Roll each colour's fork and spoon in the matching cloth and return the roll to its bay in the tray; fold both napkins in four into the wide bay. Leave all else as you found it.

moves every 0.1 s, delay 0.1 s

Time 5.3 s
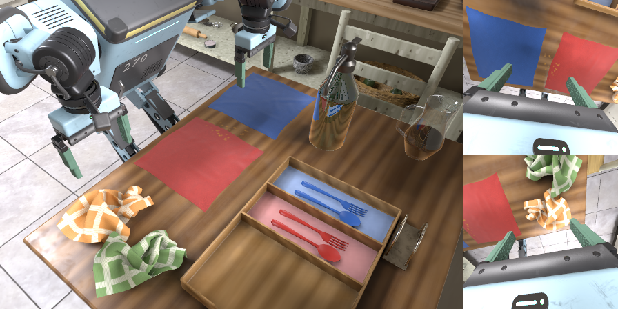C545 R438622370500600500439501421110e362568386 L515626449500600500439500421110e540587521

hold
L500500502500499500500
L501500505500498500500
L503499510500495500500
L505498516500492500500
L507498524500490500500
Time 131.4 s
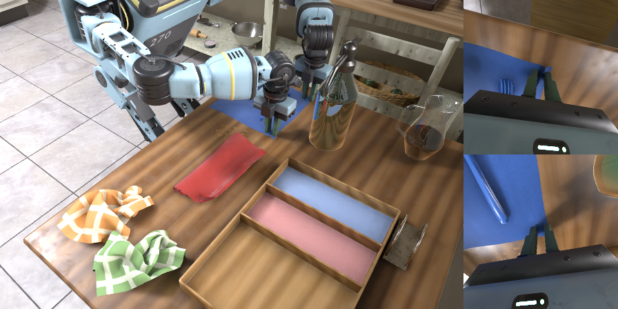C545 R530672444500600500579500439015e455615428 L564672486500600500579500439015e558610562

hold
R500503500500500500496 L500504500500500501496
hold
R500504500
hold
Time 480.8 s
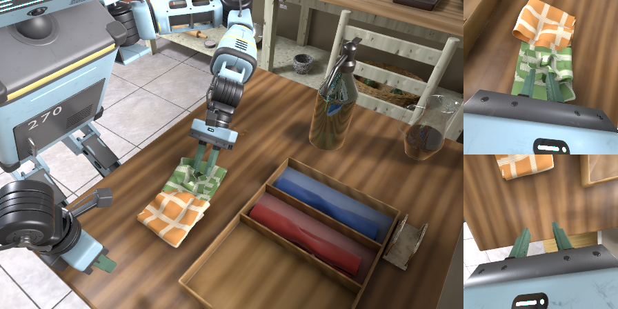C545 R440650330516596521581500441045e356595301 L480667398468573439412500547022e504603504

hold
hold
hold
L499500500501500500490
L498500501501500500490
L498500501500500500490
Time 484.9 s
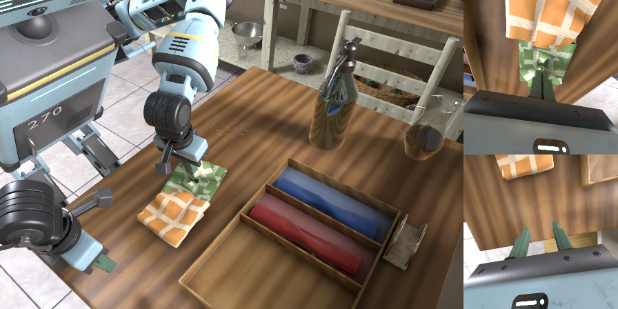C545 R440650330516596521581500441045e356595301 L476657391512597522413500548001e488570446

L497504493513501493500
L496505494511501493500
L496506495510501493500
L497506496508500495500
L499506496506500497500
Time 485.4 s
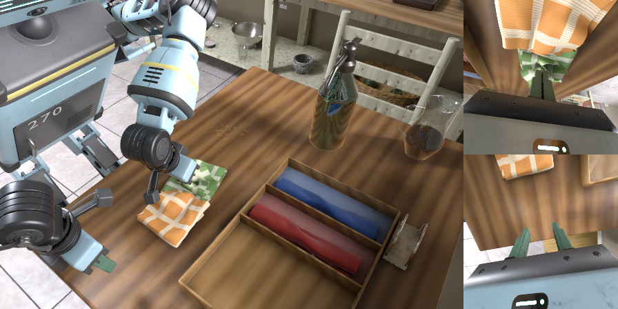C545 R440650330516596521581500441045e356595301 L474659388525587542413500550001e477574430

L500504497504500498500
L499503499502500498500
hold
hold
hold
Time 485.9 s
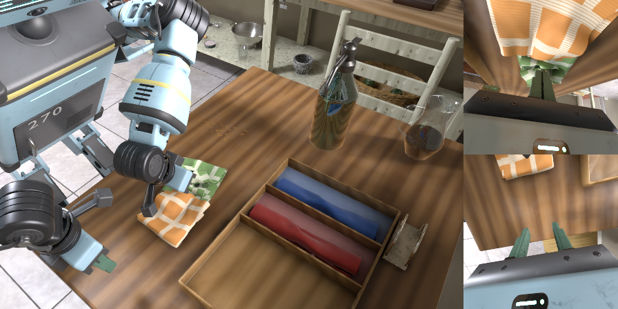C545 R440650330516596521581500441045e356595301 L473661387528583548413500550001e474577425

L500500499500500500540
L500500499500500500540
L500500500500500500538
hold
hold
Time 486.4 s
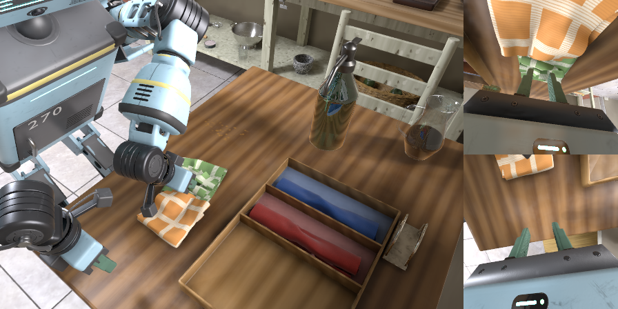C545 R440650330516596521581500441045e356595301 L473661387528583548413500550037e474577425

hold
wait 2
L500497500499500501500
L499492499497500503500
L499488498494500504500
L499485499491500505500
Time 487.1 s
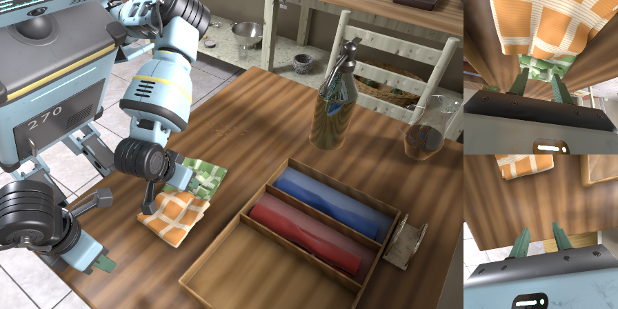C545 R440650330516596521581500441045e356595301 L473660386526585546413500550046e475576427

L500484500490500506500
L501483502489500506500
L503485506488500507500
L506487509487500508500
L508489512487500508500
